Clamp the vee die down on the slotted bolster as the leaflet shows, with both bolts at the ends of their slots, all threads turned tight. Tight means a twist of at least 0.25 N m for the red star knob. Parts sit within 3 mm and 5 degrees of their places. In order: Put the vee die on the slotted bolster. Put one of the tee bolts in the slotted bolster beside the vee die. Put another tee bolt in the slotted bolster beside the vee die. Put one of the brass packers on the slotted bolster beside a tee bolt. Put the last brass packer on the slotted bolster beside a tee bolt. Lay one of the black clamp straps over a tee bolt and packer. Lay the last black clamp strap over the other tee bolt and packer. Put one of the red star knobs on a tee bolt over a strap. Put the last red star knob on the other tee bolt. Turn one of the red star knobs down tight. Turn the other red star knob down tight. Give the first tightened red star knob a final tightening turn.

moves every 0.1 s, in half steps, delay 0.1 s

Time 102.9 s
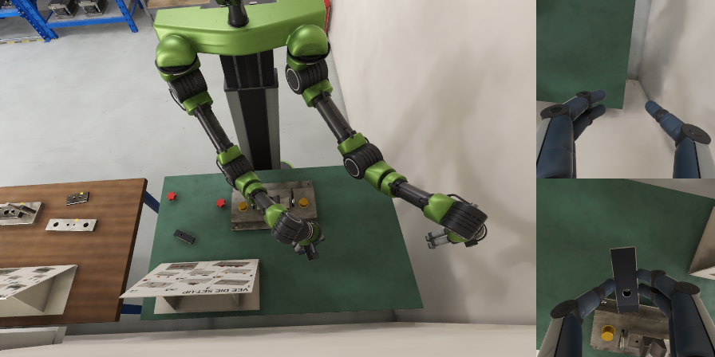C562 R524742308504599489405500468027t500478644i512522646m488522646e460717377 L630716305500600500600500506054t500536646i512466647m488466647e572696372

R497438502e502438496 L498440504e501438497
R497440502e502438496 L498442504e501438497
R497442502e502438496 L498442504e501438497
R498444504e502438496 L497444502e501440497
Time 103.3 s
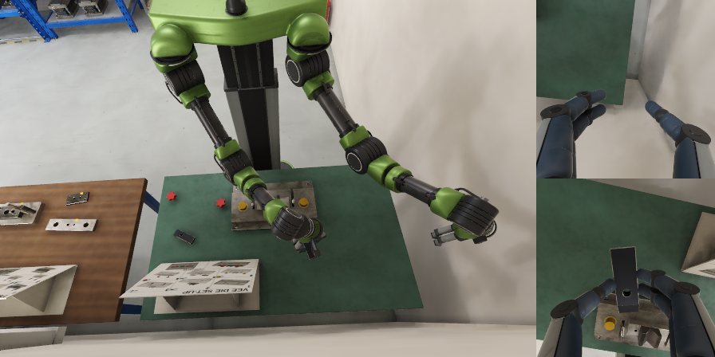C562 R524732308504599489405500468027t500478644i512522646m488522646e460708377 L630707305500600500600500506054t500536646i512466647m488466647e572687372

R498442504e502438496 L495440503e501438497
R498440504e502438496 L495442503e501438497
R497440502e502438496 L496442505e501438497
R497440502e502438496 L498442504e501438497
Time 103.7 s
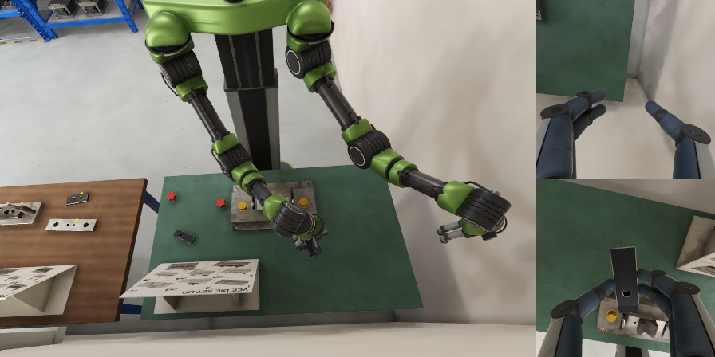C562 R524724308504599489405500468027t500478644i512522646m488522646e460699377 L630698305500600500600500506054t500536646i512466647m488466647e572678372

R497442502e502438496 L498442504e501438497
R498440504e502438496 L498440504e501436497
R498442504e502438496 L498442504e501438497
R498440504e502438496 L498442504e501438497
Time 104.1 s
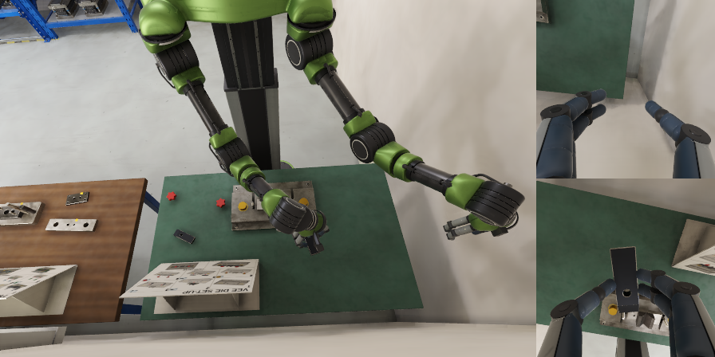C562 R524715308504599489405500468027t500478644i512522646m488522646e460690377 L630689305500600500600500506054t500536646i512466647m488466647e572669372

R498440504e502438496 L496442505e501438497
R497440502e502436496 L495442503e501438497
R497438502e502436496 L495440503e501436497
R495442503e502438496 L497442502e501438497
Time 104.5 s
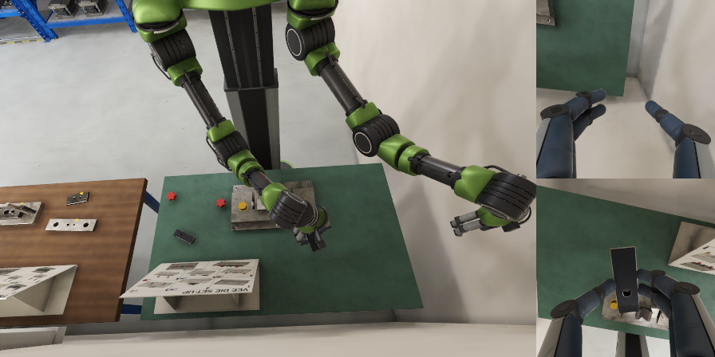C562 R525706308504599489405500468027t500478644i512522646m488522646e460681377 L630680305500600500600500506054t500536646i512466647m488466647e572661372

R495442503e502438496 L498442504e501438497
R496442505e502438496 L498442504e501438497
R498440504e502436496 L496440505e501436497
R498438504e502434496 L496440505e501436497
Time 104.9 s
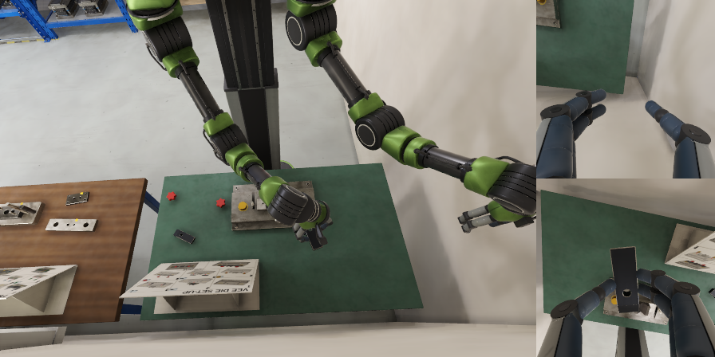C562 R524697308504599489405500468027t500478644i512522646m488522646e460672377 L630671305500600500600500506054t500536646i512466647m488466647e572652372

R498442504e502434496 L496444505e501438497
R497448502e501438497 L495450503e499440498
R497458502e501448497 L497460502e499450498
R497468502e502460496 L497470502e501460497
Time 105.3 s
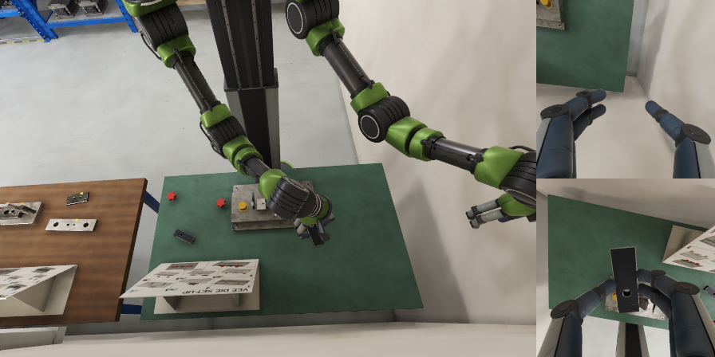C562 R524688308504599489405500468027t500478644i512522646m488522646e459663377 L630662305500600500600500506054t500536646i512466647m488466647e572643372

R497478502e502474496 L498480504
hold
R498492504
hold
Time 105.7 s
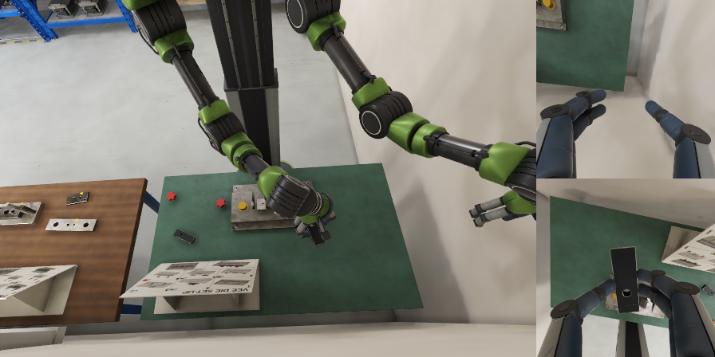C562 R524686308504599489405500468027t500478644i512522646m488522646e459659377 L630660305500600500600500506054t500536646i512466647m488466647e572639372

hold
R489520502497506492500
R484550501496514483500
R474584501495522475500
R470604501493526468500
